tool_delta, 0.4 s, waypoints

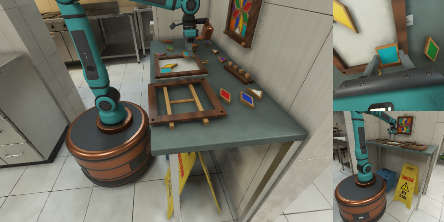R 101 321 899, 0 100 0, -8 0 100, 56. Camera 1232, -4 63 78, 100 6 0

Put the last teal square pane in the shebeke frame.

R500502504500500501490
